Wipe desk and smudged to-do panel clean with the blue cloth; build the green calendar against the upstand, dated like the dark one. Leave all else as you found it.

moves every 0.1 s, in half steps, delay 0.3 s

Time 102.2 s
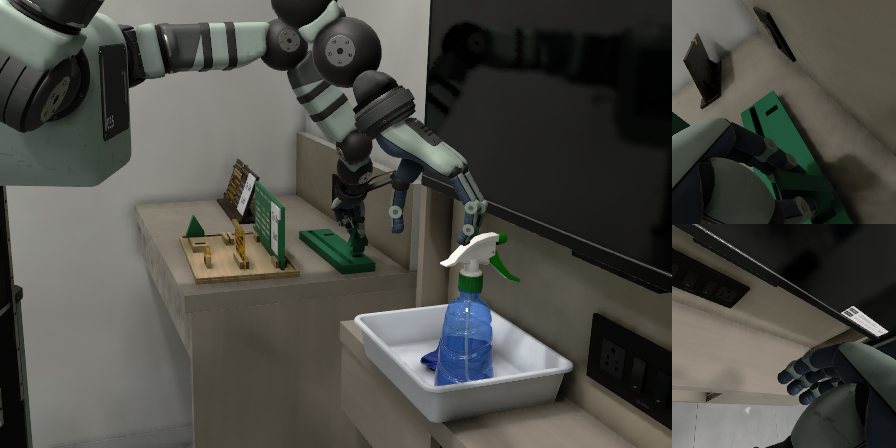C514 R528550448500600500595500469061t513503605i517576605m503576605r489576602e451455468 L513607651525596514543502410012t513475605i519451606m506450606r492463547e475509605

L503498492506500519500
L503500492506500519500
L503502492508500518500
L501502493506500515500
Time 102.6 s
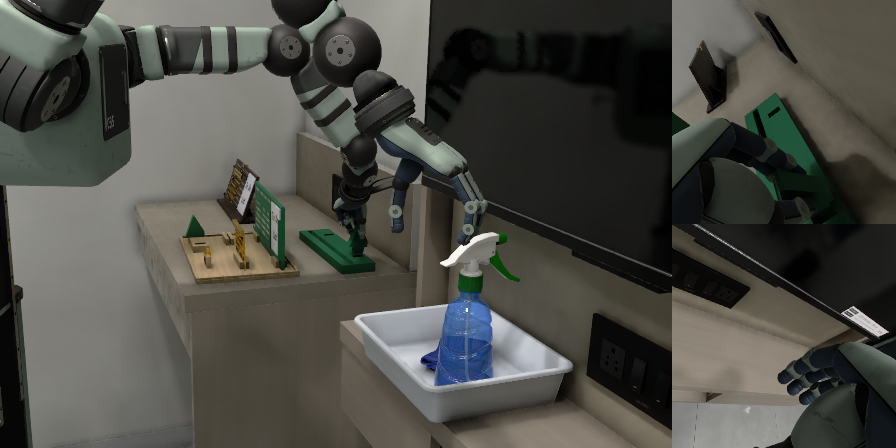C514 R528550448500600500595500469061t513503605i517576605m503576605r489576602e451455468 L513607651518597517542507410012t512475604i519452606m505450605r492463547e476512602

L498504496
L497506499
L497506499
L501504497
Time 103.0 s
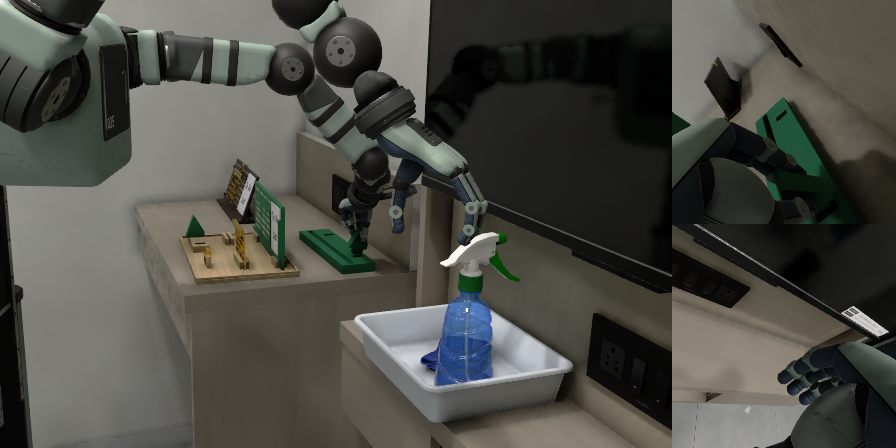C514 R528550448500600500595500469061t513503605i517576605m503576605r489576602e451455468 L514608650506598521541517410012t512475604i519452606m505450605r492463547e478519595

L505502496
L504502498498500496500
L497500503493502488500
L489502505489502481500
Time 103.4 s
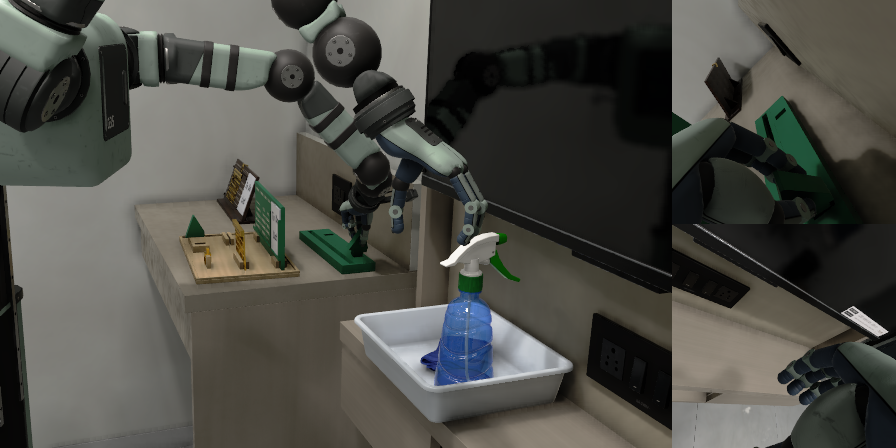C514 R528550448500600500595500469061t513503605i517576605m503576605r489576602e451455468 L514609649505598521541517410012t512475604i519452606m505450605r492463547e478522594

L486504504489502479500
L486506504489502481500
L490506502490500482500
L492508501494500487500
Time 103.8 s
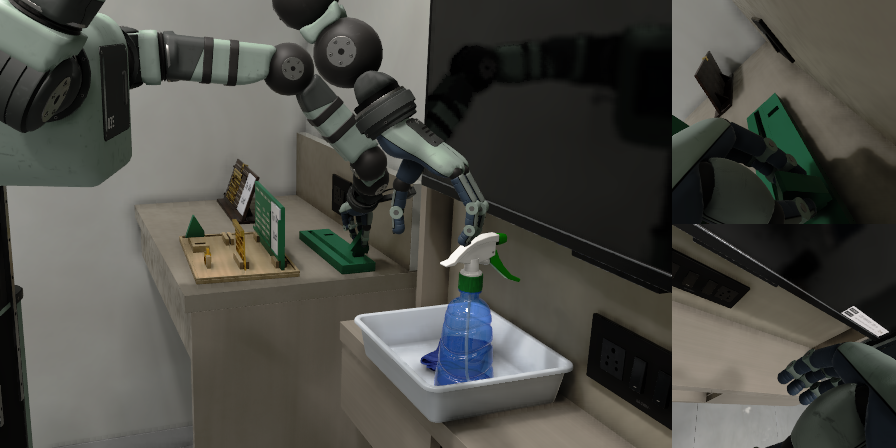C514 R528550448500600500595500469061t513503605i517576605m503576605r489576602e451455468 L514610650512598517541511410012t512475605i519452606m505450605r492463547e477518598

L493508499497500493500i499508497m500502500
L495506498
L497502499
hold
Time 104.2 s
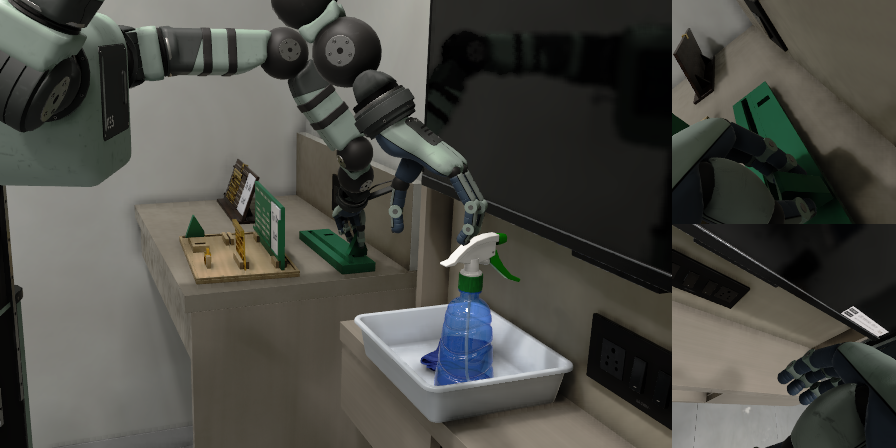C514 R528550448500600500595500469061t513503605i517576605m503576605r489576602e451455468 L513612650524596511541500409012t512475604i519452606m505450605r492463547e475512605

L499500498
hold
Lt501492498i499507498
Lt501497499i500503499m500501499
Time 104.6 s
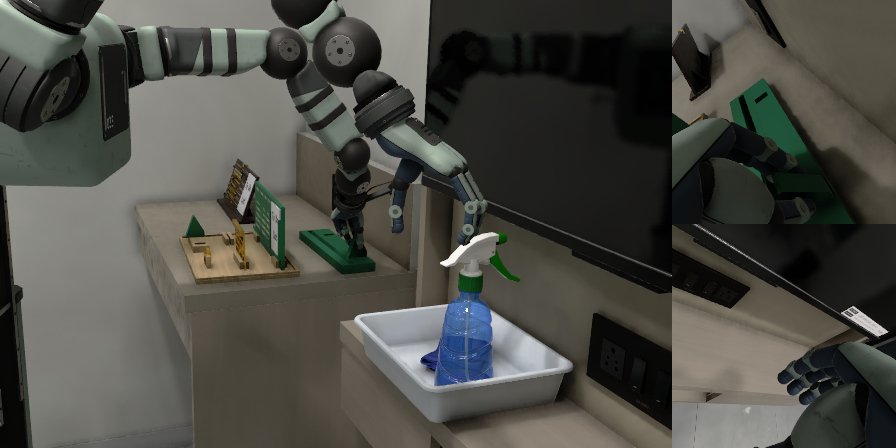C514 R528550448500600500595500469061t513503605i517576605m503576605r489576602e451455468 L512613650525596511541499409012t511475604i520452606m505449606r492463547e474513606

Lt500501500i500499500m500499500
hold
Lt500501500i499499500m500499500
Li500499500m500498500
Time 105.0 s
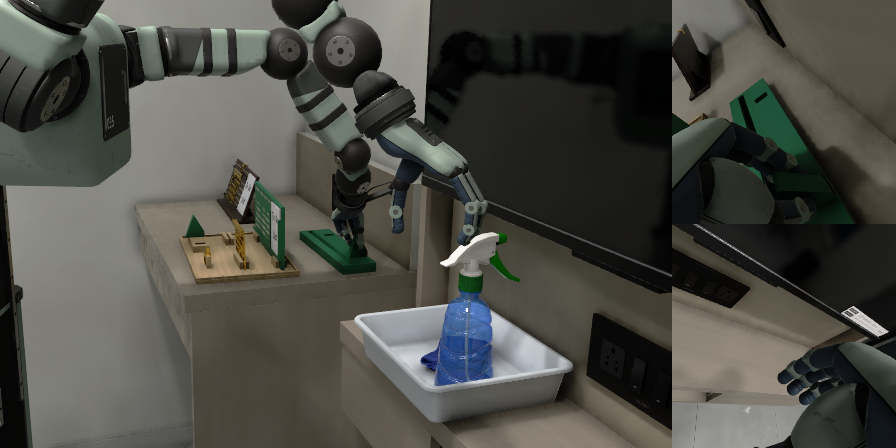C514 R528550448500600500595500469061t513503605i517576605m503576605r489576602e451455468 L513613650525596511541499409012t511475604i520451606m505449606r492463547e475513606

Lt500503500i500497500m500497500
Lt500506500i500492500m500493500r500501502
Lt501507500i500490500m500492500r500502505
Lt501504500r500502506
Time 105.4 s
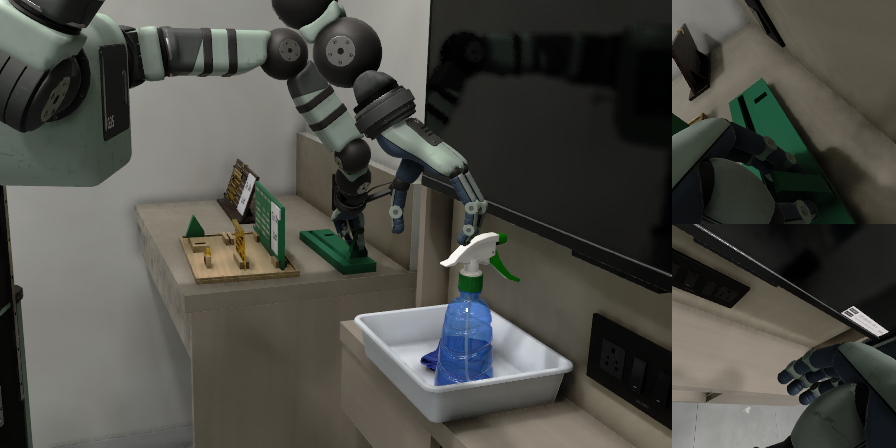C514 R528550448500600500595500469061t513503605i517576605m503576605r489576602e451455468 L513613650525596510541499409016t511477605i519449606m505448606r492463547e475513606

Lt501501500i500496499r500502505
Lr500501504
L497496499
L497478499
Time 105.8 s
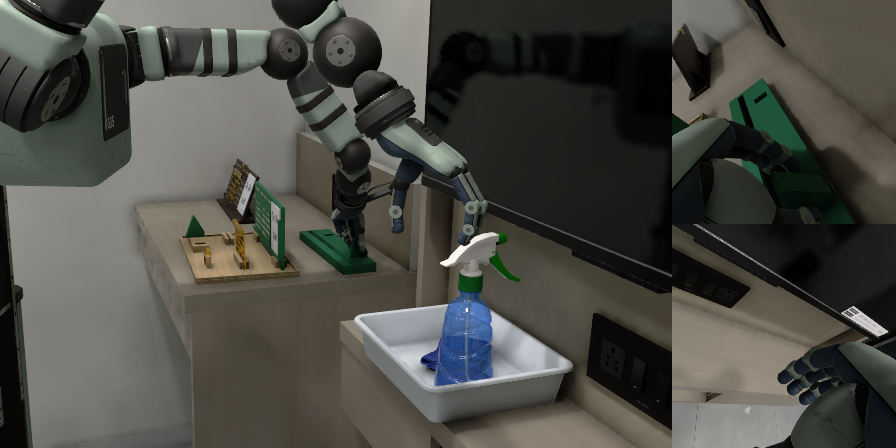C514 R528550448500600500595500469061t513503605i517576605m503576605r489576602e451455468 L513613650525596510541499409031t512483605i520440606m505440606r492466552e475513606

L497456499
L488438503
L475430507502500499500
L450428515502502499500
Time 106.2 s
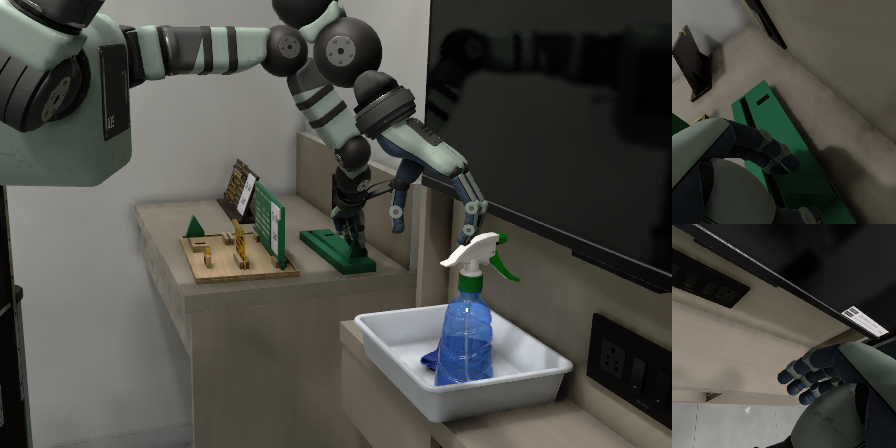C514 R528550448500600500595500469061t513503605i517576605m503576605r489576602e451455468 L513611650525596510541499409031t512482605i520440605m505439606r492466555e474511606

L424428525502504499500
L408434529503504501500
L404438529503502501500
L399448529504502500500
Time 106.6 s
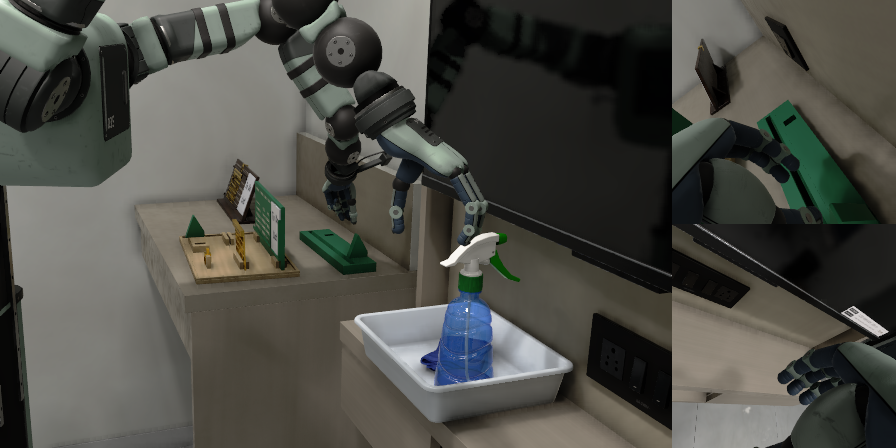C514 R528550448500600500595500469061t513503605i517576605m503576605r489576602e451455468 L506597652526596511540500409031t512482605i520440605m505439606r492466555e470498610

L395456531504504500500
L392470532e425462548
L390482533502504499500e423474549
L388494534503504501500e428484545
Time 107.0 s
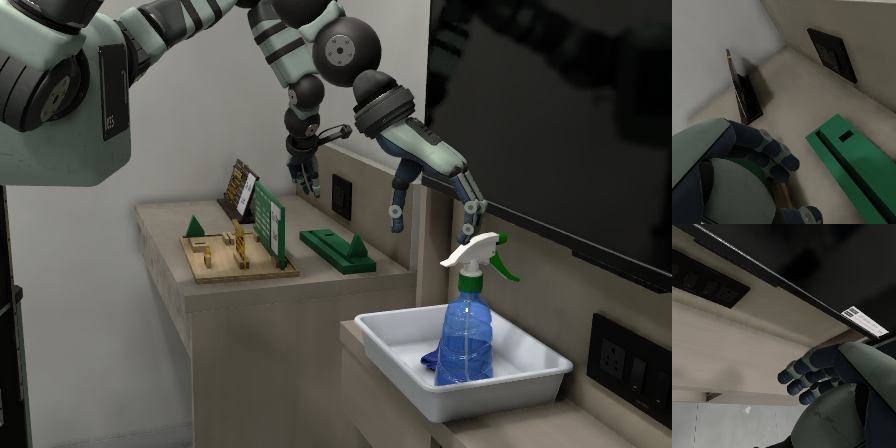C514 R528550448500600500595500469061t513503605i517576605m503576605r489576602e451455468 L485585659526596513538502408031t512482605i520440605m505439606r492466555e457482620

L390502533504504500500
L391512530
L393522529502502499500e458502523
L393534529503504501500e480510515
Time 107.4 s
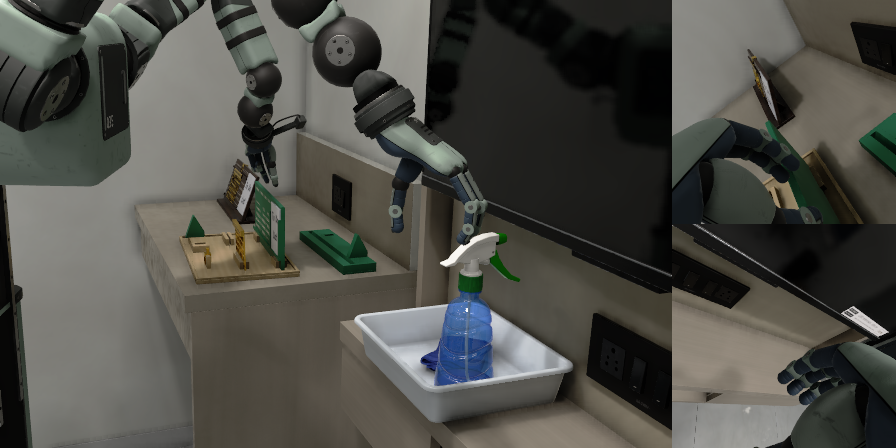C514 R528549448500600500595500469061t513503605i517576605m503576605r489576602e451455468 L463582665526596513535503406031t512482605i520440605m505439606r492466555e441475630

L397542530504504500500e491524519
L401548528e480538533
L407550528502502499500e471546539
L423544523502504499500e471546534
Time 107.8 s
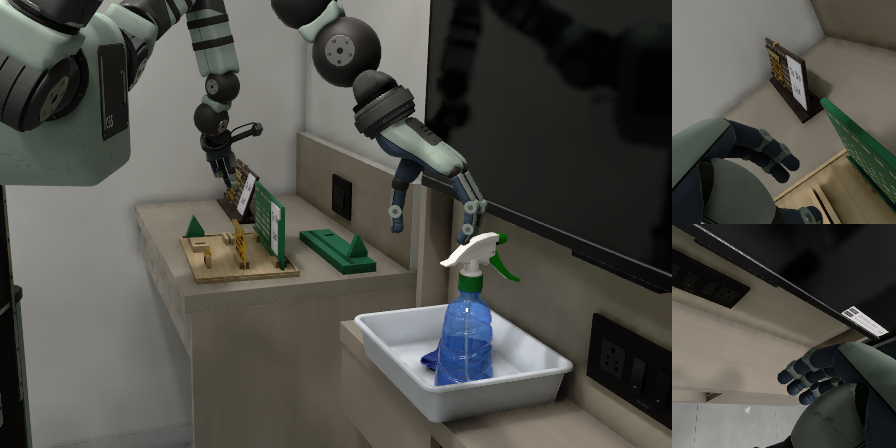C514 R528550448500600500595500469061t513503605i517576605m503576605r489576602e452455468 L441588672527595514533505406031t512482605i520440605m505439606r492466555e431476636

L444534516
L470516507
L488504499
hold
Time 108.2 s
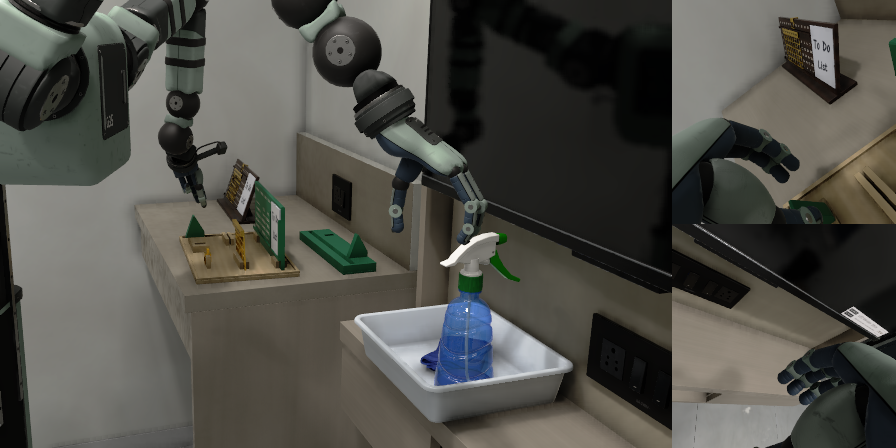C514 R528549449500600500595500469061t513503605i517576605m503576605r489576602e452455468 L424598677527595516531507405031t512482605i520440605m505439606r492466555e426484643

hold
hold
hold
hold
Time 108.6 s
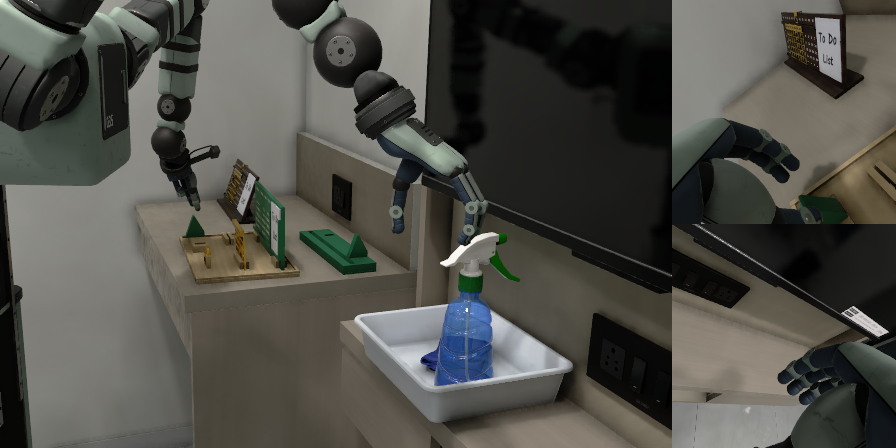C514 R528550448500600500595500469061t513503605i517576605m503576605r489576602e452455468 L421599678527595516531507405031t512482605i520440605m505439606r492466555e425487644

hold
hold
L494518501501502497500
L489538505
L487548506
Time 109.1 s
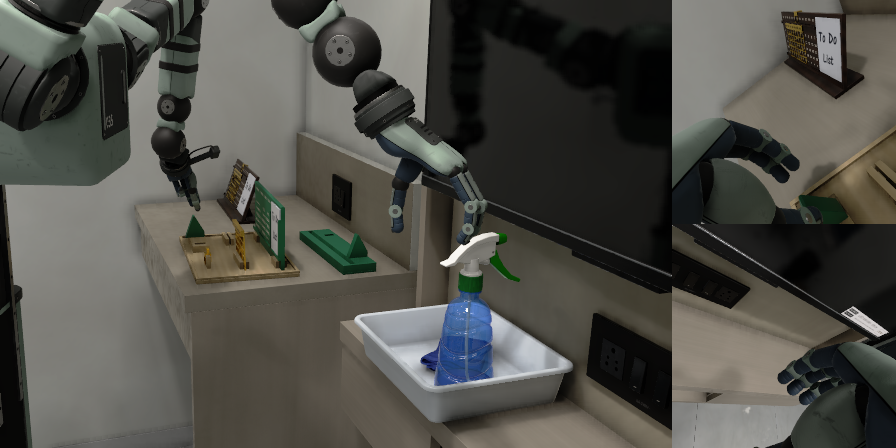C514 R528550448500600500595500469061t513503605i517576605m503576605r489576602e452455468 L421599678527595515531507405031t512482605i520440605m505439606r492466555e425487644

L493546505499502498500
L496542502
L497534499
L497520497
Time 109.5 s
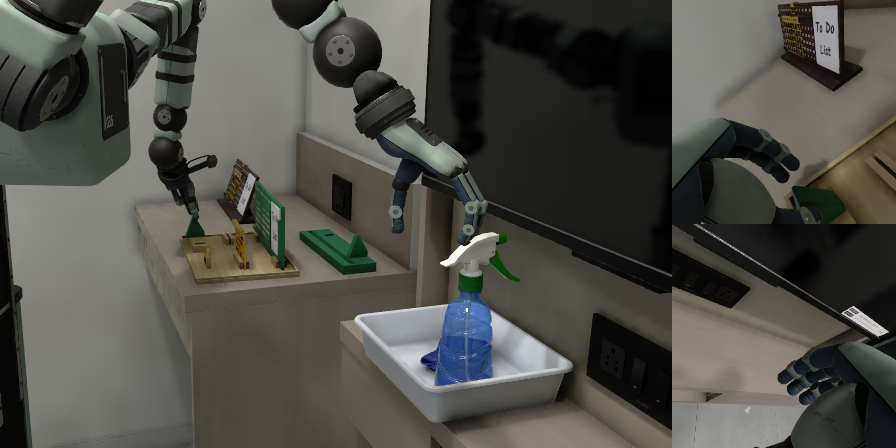C514 R528550448500600500595500469061t513503605i517576605m503576605r489576602e452455468 L420606679528595515530507405031t512482605i520440605m505439606r492466555e422494647

hold
hold
L499498498
hold
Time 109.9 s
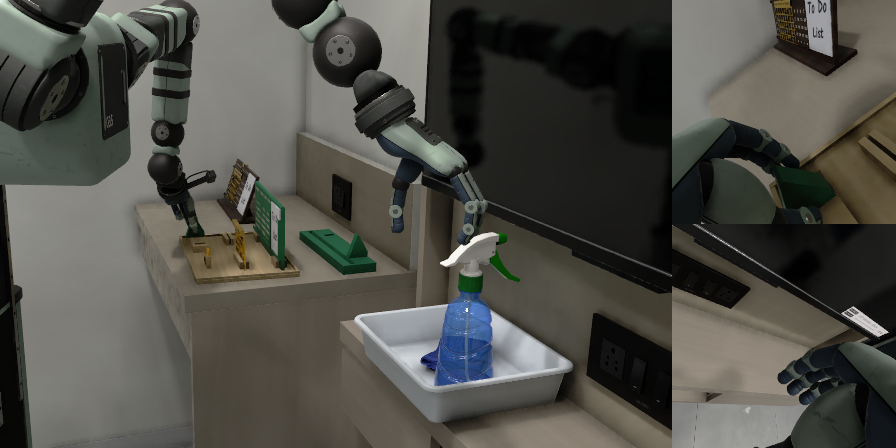C514 R528550448500600500595500469061t513503605i517576605m503576605r489576602e452455468 L420613679529595515529506405031t512482605i520440605m505439606r492466555e418501650

hold
Lt500498500i500501500m500503500
L497498499t500494500i500504500m500506500
hold
Lt500495500i500504500m500506499
Lt500495500i500504500m500506499
Lt500496500i500504500m500506500
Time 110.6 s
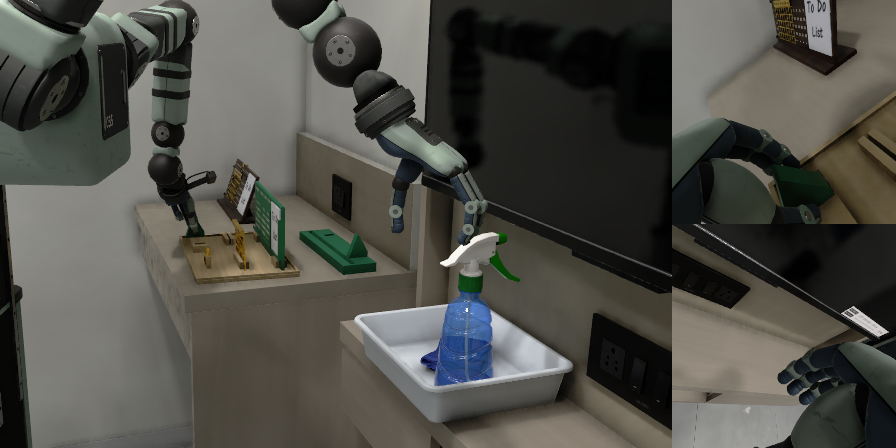C514 R528550448500600500595500469061t513503605i517576605m503576605r489576602e452455468 L420614679529595515529506405025t512479605i520441605m505443606r492466555e418501650

Lt500495500i500504500
Lt500500499i500504500m500499500
Li500504500
Lt500500499i500505500
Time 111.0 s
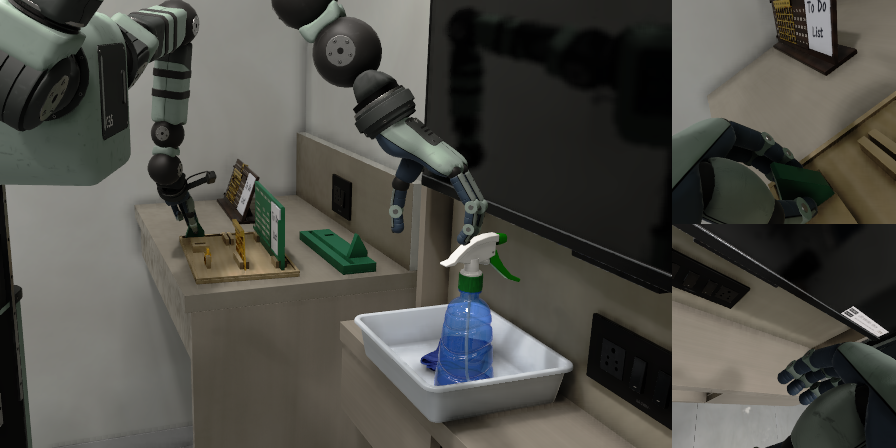C514 R528550448500600500595500469061t513503605i517576605m503576605r489576602e452455468 L420614679529595515529506405015t512475605i520446605m505449606r492466555e418501650

Lt501495499i500500499m500503499
Lt501489498i500501499m500506499r500500499
Lt502485497i499503499m500507498r500500497
Lt501488497i499505499
